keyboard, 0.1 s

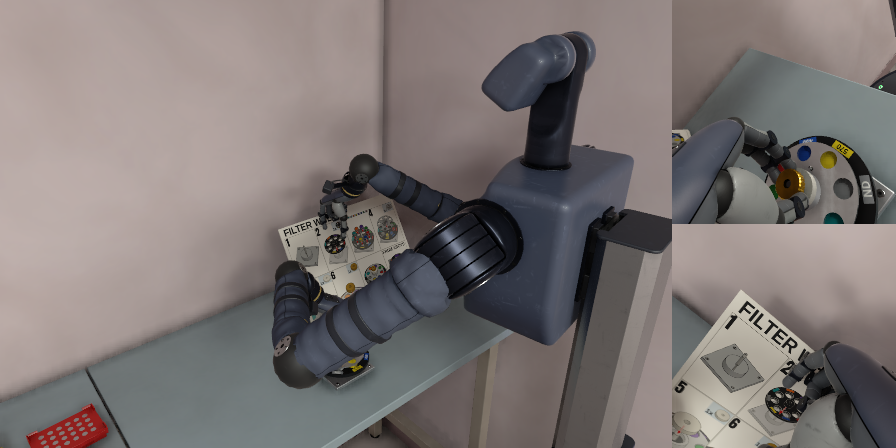R -23 625 1302, 0 100 0, -66 1 75, 40, tips 15 9 124, 15 84 125, 7 43 74, -10 40 66, -22 39 59. L -13 807 1054, 0 100 1, -95 0 -30, 20, tips 21 -31 123, 24 -68 125, 5 -64 124, -10 -43 56, -22 -42 51. Camera 891, -1 42 91, 100 3 0

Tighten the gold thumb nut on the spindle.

R> x1 L> d1 f1 e5 x15 thumb -1 0 -1
